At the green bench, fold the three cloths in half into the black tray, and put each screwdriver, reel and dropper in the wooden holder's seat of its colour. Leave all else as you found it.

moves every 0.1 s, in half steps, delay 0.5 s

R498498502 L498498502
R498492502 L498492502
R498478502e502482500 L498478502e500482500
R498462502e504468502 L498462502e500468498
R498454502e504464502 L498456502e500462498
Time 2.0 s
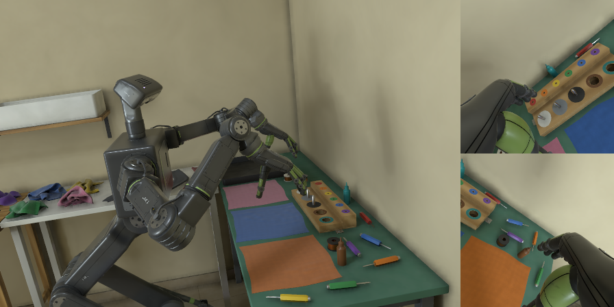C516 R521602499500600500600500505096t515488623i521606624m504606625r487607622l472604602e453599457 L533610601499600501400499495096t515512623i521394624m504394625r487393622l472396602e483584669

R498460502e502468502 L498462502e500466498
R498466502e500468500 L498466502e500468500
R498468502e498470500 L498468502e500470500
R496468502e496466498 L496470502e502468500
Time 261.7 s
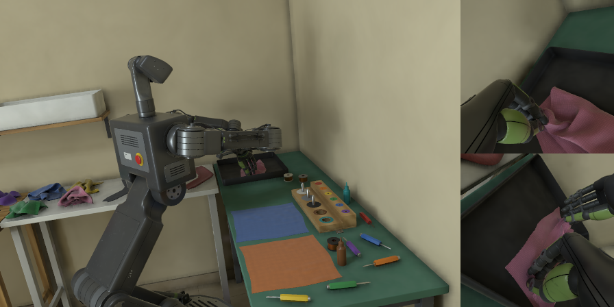C516 R502657690525597500492502600000t515539625i521554626m504554626r487554622l472555609e525591599 L504650732500600500463500407000t512455624i522450625m503449627r487453622l472452610e420584707

Rt505538479i497478490m502490494
Rt506540475i498475487m502489493
R500498498m502492495
hold
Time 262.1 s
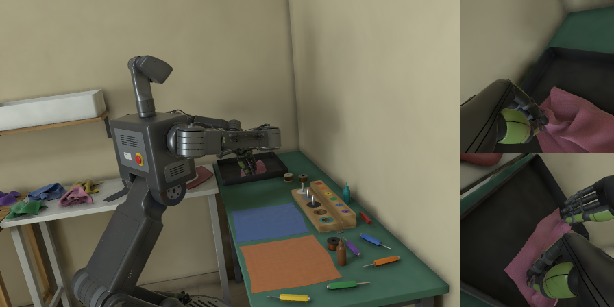C516 R502657691525597500492502600000t515540625i521551626m504548625r487547622l472549609e524591600 L504650732500600500463500407000t512455624i522450625m503449627r487453622l472452610e420584707

Rt507536477i497475487
hold
hold
R496490498
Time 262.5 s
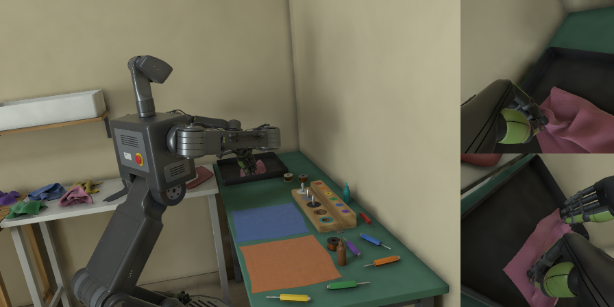C516 R502657691525597500492502600000t514546624i521550626m503544623r487547622l472549609e524591600 L504650732500600500463500407000t512455624i522450625m503449627r487453622l472452610e420584707

R492482498
R490480496t507535478
R488484496
R492490496
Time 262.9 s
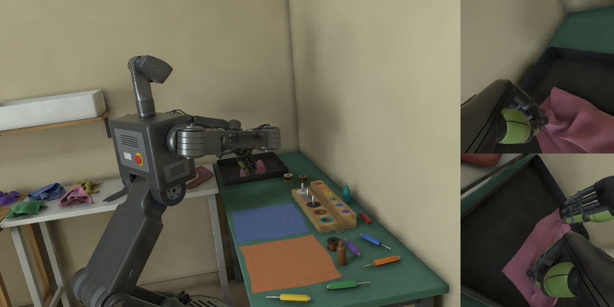C516 R502657691525597500492502600000t514547623i522551626m504544623r487547622l472549609e524591600 L504650732500600500463500407000t512455624i522450625m503449627r487453622l472452610e420584707

R496494498
hold
hold
R498498498500500502500 L498498500
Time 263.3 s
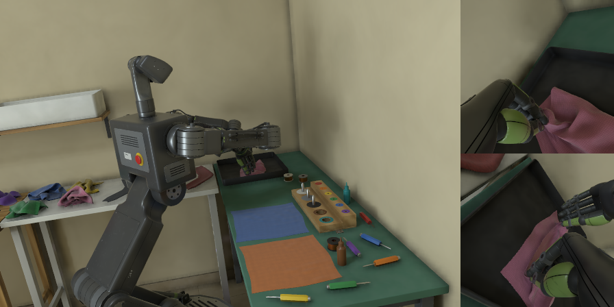C516 R500654691525597501492502600000t514547623i522551626m504544623r487547622l472549609e525589601 L504650732500600500463500407000t512455624i522450625m503449627r487453622l472452610e420584707

R496496498500502504500 L498496502
R494494496500504504500 L496496508
R492494496502506504500 L496496512
R492494496502506506500 L496496514
R490494496502506508500 L494498514
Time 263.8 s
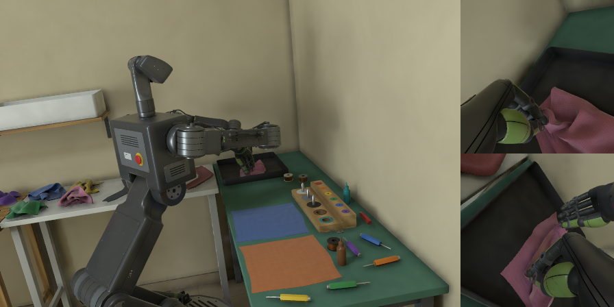C516 R500653691525597500492502600000t514548623i522551626m504544623r487547622l472549609e525589601 L504650732500600500463500407000t512455624i522450625m503449627r487453622l472452610e420584707

R488496496502508508500 L492500514
R486500494500508506500 L492502512
R484502494500508504500 L490504510
R484504496500506504500 L488504510
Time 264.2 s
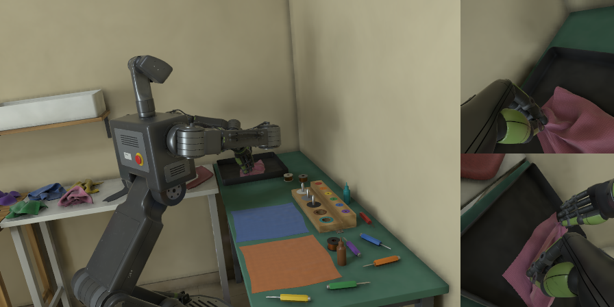C516 R498653691522598500494501600000t514547623i522551626m504544623r487547622l472549609e525589601 L504650734500600500463500407000t512455624i522450625m503449627r487453622l472452610e420584707

R484506496500506504500 L488504510
R486506494500506502500 L488504508
R490504494500504502500 L490504506
R494504494 L494500506
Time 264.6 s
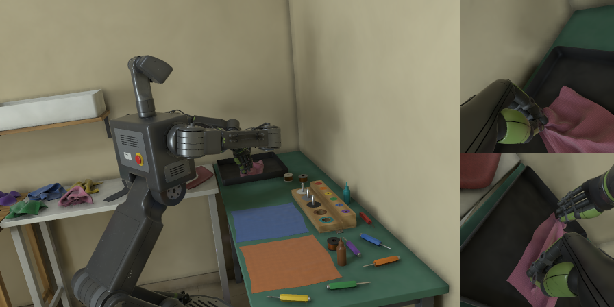C516 R496652690517599500500500600000t514548623i522551626m504544623r487547622l472549609e525590600 L503651738500600500463500407000t512455624i522450625m503449627r487453622l472452610e419584707

R496502494
hold
hold
R498502496 L500500502
